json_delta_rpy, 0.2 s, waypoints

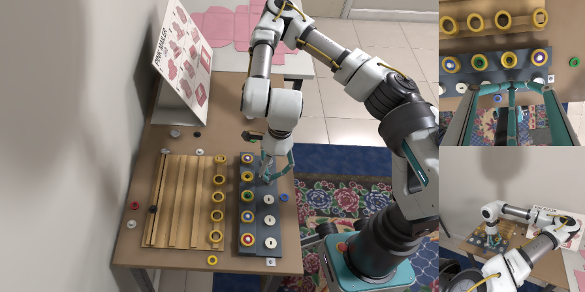R 413 -146 44, 0 0 -100, -71 -71 0, 9, tips 0 -11 200, 10 5 199, -9 5 199. Camera 651 394 907, -10 -61 -79, -99 14 2

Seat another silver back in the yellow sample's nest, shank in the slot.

{"arm": {"position": {"x": -0.2, "y": 0.1, "z": -1.5}, "rotation": {"roll": 0.1, "pitch": 0.0, "yaw": 31.0}, "grip": 0.07, "thumb": {"thumb_x": 0.0, "thumb_y": -1.1, "thumb_z": 0.3}, "index": {"index_x": 1.7, "index_y": 0.8, "index_z": 0.6}, "middle": {"middle_x": -1.5, "middle_y": 1.8, "middle_z": 0.9}}}
